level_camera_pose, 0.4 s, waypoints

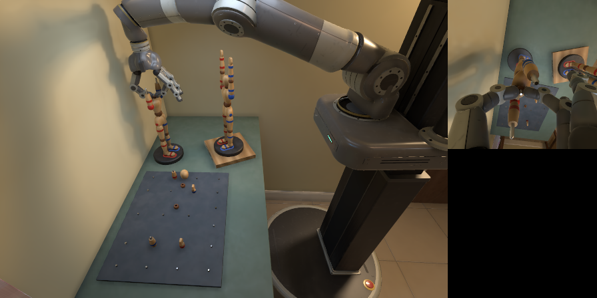R -285 391 818, 3 100 1, 99 -3 12, 7, tips 0 -18 158, 30 96 176, 0 12 160, -30 95 176. Base. Camera 692, -2 63 78, 100 4 0
R429598455503600501599497512007t500500500i500500500m500500500r500500500 B500500500

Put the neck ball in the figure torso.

R429598455503600501599496512018t500494500i500504498m500507500r500505498
